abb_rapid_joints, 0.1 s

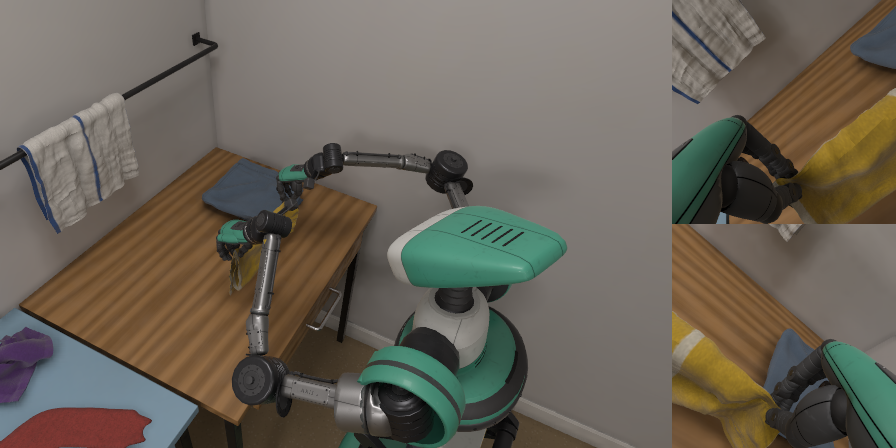R joints 114 58 -94 100 73 -63 40, 612 -230 1042, 11 1 -99, 99 12 11, 0, tips 17 34 125, 22 50 125, 8 48 125, -12 47 122, -28 49 110. L joints 79 16 -51 95 31 -97 49, 602 16 1041, 14 0 -99, -99 4 -14, 0, tips 17 -36 124, 22 -50 126, 8 -50 126, -13 -47 122, -28 -49 109. Torso joints 217. Base. Camera 23 683 1952, 31 -67 -67, -87 -49 9
T_ROB_R: MoveAbsJ [114.0,58.2,-93.7,100.0,72.5,-62.8,40.1], vmax, fine, tool0;
T_ROB_R: g_MoveTo 0.0;
T_ROB_R: Set_thumb [17.2,34.3,124.5];
T_ROB_R: Set_index [21.8,50.0,125.3];
T_ROB_R: Set_middle [7.8,47.6,125.5];
T_ROB_R: Set_ring [-12.3,47.2,122.0];
T_ROB_R: Set_little [-27.8,48.9,109.6];
T_ROB_L: MoveAbsJ [79.0,16.3,-51.0,94.5,30.5,-96.9,49.3], vmax, fine, tool0;
T_ROB_L: g_MoveTo 0.0;
T_ROB_L: Set_thumb [17.1,-35.6,124.5];
T_ROB_L: Set_index [21.6,-50.4,125.7];
T_ROB_L: Set_middle [8.4,-50.0,125.7];
T_ROB_L: Set_ring [-12.7,-47.1,122.0];
T_ROB_L: Set_little [-28.0,-48.6,109.4];
Set_torso [216.8];
Set_base [0.0,0.0,0.0];

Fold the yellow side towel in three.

T_ROB_R: MoveAbsJ [113.7,62.0,-93.5,98.3,74.3,-61.7,35.1], vmax, fine, tool0;
T_ROB_R: Set_thumb [19.8,69.3,107.6];
T_ROB_R: Set_index [18.9,32.5,116.2];
T_ROB_R: Set_middle [4.7,37.4,119.5];
T_ROB_R: Set_ring [-12.3,47.9,122.0];
T_ROB_R: Set_little [-27.8,48.8,109.6];
T_ROB_L: MoveAbsJ [81.4,10.9,-54.0,89.5,29.3,-95.8,51.4], vmax, fine, tool0;
T_ROB_L: Set_thumb [19.8,-71.3,107.2];
T_ROB_L: Set_index [18.6,-29.4,115.5];
T_ROB_L: Set_middle [5.3,-39.2,119.9];
T_ROB_L: Set_ring [-12.6,-46.6,121.8];
T_ROB_L: Set_little [-27.9,-48.5,109.4];
